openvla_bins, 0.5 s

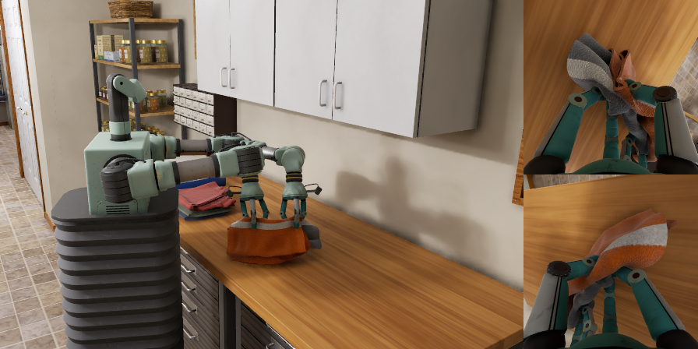R -27 177 1723, 8 99 -14, -4 14 99, 20, tips 0 -24 146, -3 -1 143, -24 11 145. L 118 176 1726, 2 99 -14, 6 -14 -99, 16, tips 0 27 146, 3 -6 145, -13 -5 143. Base. Camera 765, 1 -96 -28

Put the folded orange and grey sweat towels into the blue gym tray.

128 122 126 128 128 128 9 128 128 128 128 128 128 128 128 128 128 122 126 128 128 128 2 128 128 128 128 128 128 129 128 128 128 128 128
